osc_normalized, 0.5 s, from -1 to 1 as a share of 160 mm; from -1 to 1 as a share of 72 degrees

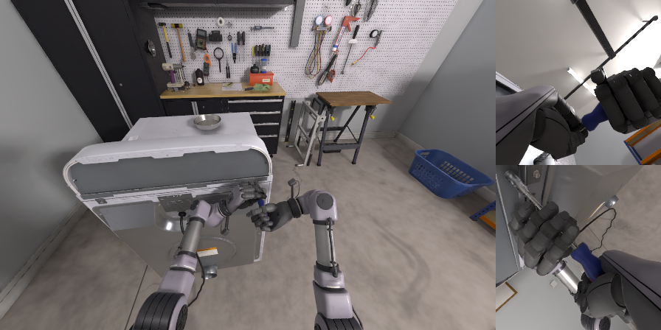R 546 -2 927, -26 90 35, 6 38 -92, 0, tips 20 65 105, 21 40 64, 5 38 65, -11 35 61, -27 35 53. L 638 -58 900, 18 -98 -3, -1 3 -100, 0, tips 14 -46 122, 21 -50 125, 5 -47 124, -11 -47 122, -30 -57 109. Base. Head 0 40. Camera 243 -2 1385, 76 0 -64, 0 -100 0

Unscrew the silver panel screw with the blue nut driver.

[0.000, 0.007, -0.036, -0.074, -0.010, -0.004, 1.00, -0.014, -0.048, 0.060, 0.000, 0.000, 0.000, 0.000, -0.005, -0.008, 0.000, 0.003, 0.006, -0.001, 0.005, 0.008, 0.000, 0.000, 0.000, 0.000, 0.000, 0.000, 1.00, 0.000, 0.000, 0.000, 0.000, 0.000, 0.000, 0.000, 0.000, 0.000, 0.000, 0.000, 0.000, 0.000, 0.000, 0.000, 0.000, 0.000, 0.000, 0.000, 0.000]
